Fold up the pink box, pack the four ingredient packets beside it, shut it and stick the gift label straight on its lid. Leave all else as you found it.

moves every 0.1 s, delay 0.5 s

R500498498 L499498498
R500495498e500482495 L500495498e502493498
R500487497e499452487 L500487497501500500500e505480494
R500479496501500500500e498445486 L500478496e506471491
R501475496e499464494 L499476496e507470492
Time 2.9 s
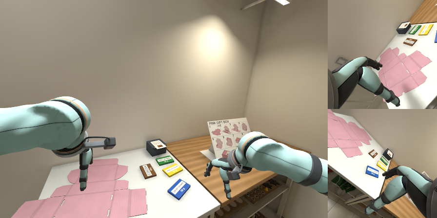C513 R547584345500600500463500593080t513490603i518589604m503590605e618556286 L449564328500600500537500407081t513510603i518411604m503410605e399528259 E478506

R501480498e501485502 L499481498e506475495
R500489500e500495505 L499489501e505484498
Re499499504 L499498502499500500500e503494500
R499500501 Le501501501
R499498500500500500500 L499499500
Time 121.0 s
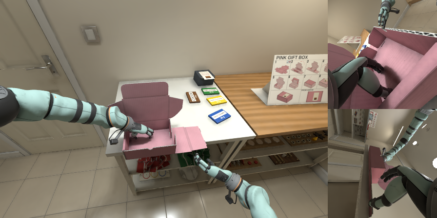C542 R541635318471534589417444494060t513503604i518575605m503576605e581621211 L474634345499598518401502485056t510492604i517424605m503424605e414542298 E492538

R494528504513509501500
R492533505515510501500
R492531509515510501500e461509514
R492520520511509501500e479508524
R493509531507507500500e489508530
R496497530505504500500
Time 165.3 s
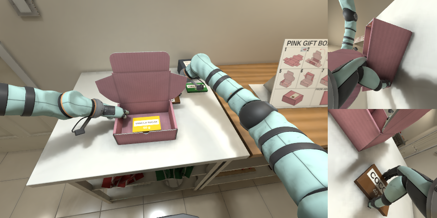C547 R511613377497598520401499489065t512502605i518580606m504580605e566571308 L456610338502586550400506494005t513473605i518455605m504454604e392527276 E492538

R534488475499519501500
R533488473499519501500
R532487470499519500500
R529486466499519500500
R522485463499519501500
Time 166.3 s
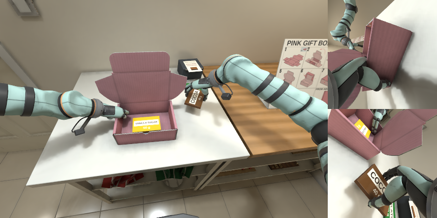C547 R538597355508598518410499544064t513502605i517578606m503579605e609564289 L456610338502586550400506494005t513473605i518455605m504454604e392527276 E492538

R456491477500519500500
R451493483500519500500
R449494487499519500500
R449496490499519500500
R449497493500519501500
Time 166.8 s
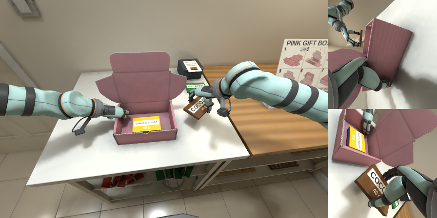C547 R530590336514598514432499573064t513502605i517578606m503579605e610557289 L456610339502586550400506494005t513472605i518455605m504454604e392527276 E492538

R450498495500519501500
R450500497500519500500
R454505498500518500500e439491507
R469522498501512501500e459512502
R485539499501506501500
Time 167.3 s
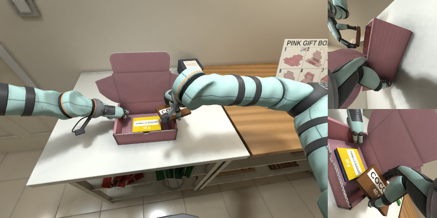C547 R503589329518598507462500593064t513502605i517578606m503579605e579551309 L456610338502586550400506494005t513472604i518455605m504454604e392527276 E492538

R496538500
R501527499
R502514498
hold
R501499499
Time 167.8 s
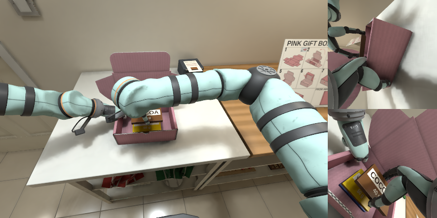C547 R484598329520598503488499599064t513502605i517578606m503579605e553551312 L457610338502586550400506494005t513472604i518455605m504454604e393527276 E492538

hold
Rt500515500i500491501m500494500
Rt500505500i500497500m500498500
Rt500499500i500501500m500501500
Rt500499500i500501500m500501500
Rt500499500i500502500m500502500
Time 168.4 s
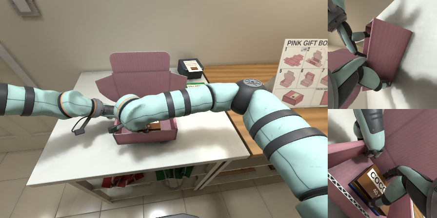C547 R483606329519598503488499599065t513501605i517579606m503579605e552556312 L456610338502586550400506494005t513472604i518455605m504454604e392527276 E492538

R501499499t500498500i500502500m500502500
Rt500497500i500503500m500504500
Rm500503500
Rt500497500
hold
R501495499t500498500i500501500m500501500
R501475499
R504457499500501501500t500498500i500502500m500502500
R519459498501502502500
R535470498502503504500e536484499
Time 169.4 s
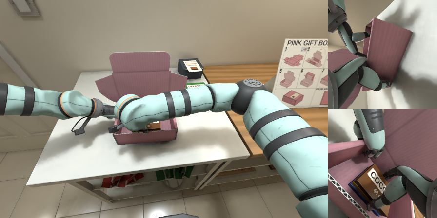C547 R483606329519598503488499599076t512495605i517584605m503584605e552556312 L456610338502586550400506494005t513472604i518455605m504454604e392527276 E492538

R547483499503504505500e550495496
R554493500504505505500t500499500i500501500m500501500e555501491
R556498502504505505500e558506486
R555501505504505505500t501499500m500502500e558510480
R553506511504505505500
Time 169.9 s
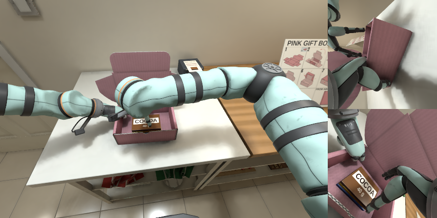C547 R491590329515599505490497599080t512493604i517586605m503586605e561545312 L457610338502586550400506494005t513472604i518455605m504454604e393527276 E492538

R549509518504503505500t500499500i500502500
R542513527503501503500
R534514536502499502500t500499500m500501500
R527515542502498502500t500499500
R521515546502497502500i500501500
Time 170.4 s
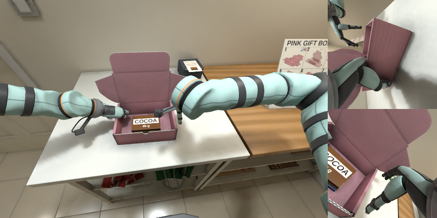C547 R519590332505599512500488599080t513492604i517586605m503587605e592548303 L456610339502586550400506494005t513472604i518455605m504454604e392527276 E492538

R517513548502496501500
R515512549501496500500t500499500
R513512550501496501500
R511511550501497501500i500501500m500501500
R510510550502497500500
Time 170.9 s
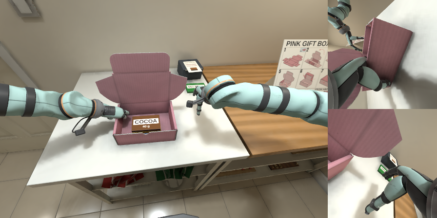C547 R537598353500599515498485599080t513491604i517588604m503588605e606555293 L456610339502586550400506494005t513472604i518455605m504454604e392527276 E492538

R509509547502497500500 Lm500501499
R505504529
hold
hold
hold
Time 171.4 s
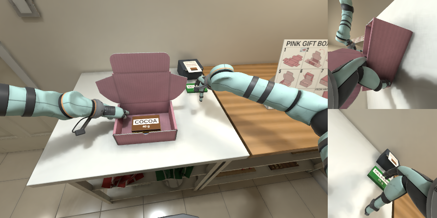C547 R544605381499599515491485598080t513490603i518589604m503589605e600561297 L456610339502586550400506494005t513472604i518455605m504454604e392527276 E492538

hold
R499499499
R499499500500499500500
R498499500
hold
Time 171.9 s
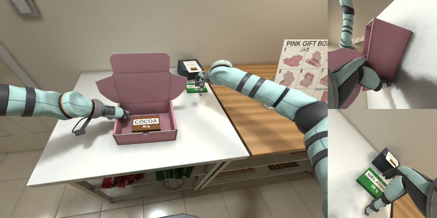C547 R546607388498599516490484598080t513490603i517588604m503589605e596562300 L456610339502586550400506494005t513472604i518455605m504454604e392527276 E492538

hold
hold
R499505505
R499512511500501500500
R499510511e486504508
R499505509500500500500
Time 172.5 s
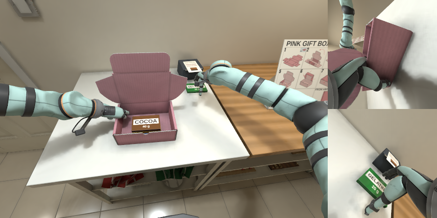C547 R545607388498599516489484598080t513490603i517588604m503589605e595562300 L456610339502586550400506494005t513472604i518455605m504454604e392527276 E492538

R499503505496500500500
R499503502492500499500
R499502501491500499500
R500502501491500499500
R500501500494500499500
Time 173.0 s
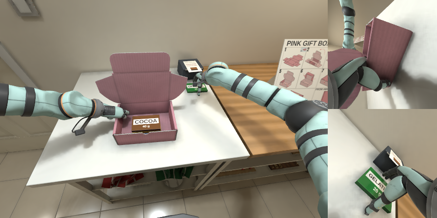C547 R545611393498599516490484598080t513490603i517588605m503589605e591564302 L456610338502586550400506494005t513472604i518455605m504454604e392527276 E492538

hold
Rm501500500
Rt500507501i500497501m501497500
Rt500512501i500491501m501491500
Rt500514501i500488501m501487501
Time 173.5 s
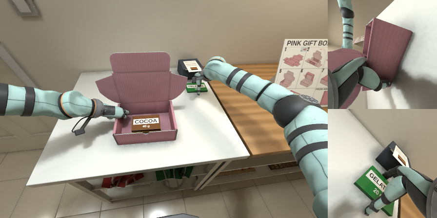C547 R545613394500600501490499599080t513489603i517588605m503590605e584562306 L456610338502586550400506494005t513472604i518455605m504454604e392527276 E492538

Rt500506501i500490500m500487501
R500500498t500503500i500500499m500493500
Rt500508501i500498501m500499501
Rt501518500i500493501m500499500
Rt501524500i500487502m500497501
R501499497t501521499i500486501m500495500
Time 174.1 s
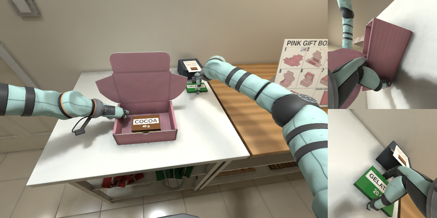C547 R545613394500600501490499599069t513500604i517579606m503583605e584562306 L456610339502586550400506494005t513472604i518455605m504454604e392527276 E492538

R502493487t501521499i499485501m500493500
R503484474i499484501
R501477463
R498476455 Lt501489496m500501500
R494478451
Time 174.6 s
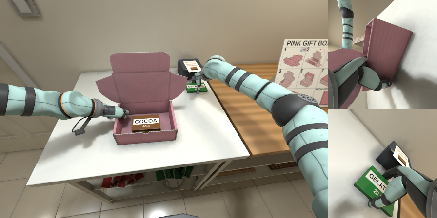C547 R545613394500600501490499599065t513503605i518580606m503581605e584562306 L456610339502586550400506494005t513472604i518455605m504454604e392527276 E492538

R492482449
R490484449e520484486
R489483450
R487483450
R484484450
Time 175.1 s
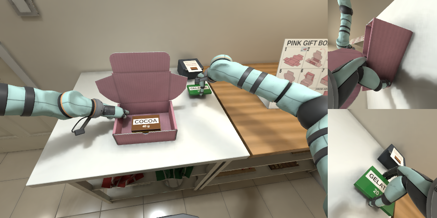C547 R544604377500600501490499599064t513503605i517580606m503581605e600556298 L456610338502586550400506494005t513472604i518455605m504454604e392527276 E492538

R479484452
R473484456
R465486463
R457489471499499500500
R452492481
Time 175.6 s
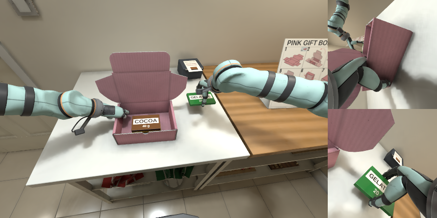C547 R538596350500600502490498599064t513503605i517580606m503581605e608548291 L456610338502586550400506494005t513472604i518455605m504454604e392527276 E492538

R449495488
R448497493
R448498496
R448498498
R451502499
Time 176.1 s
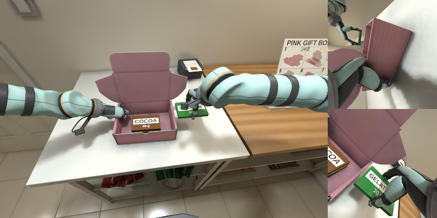C547 R520589331500600501489499599064t513503605i517580606m503581605e595544301 L456610339502586550400506494005t513472604i518455605m504454604e392527276 E492538

R464518500
R479533500
R492532499
R499523499
R502512499
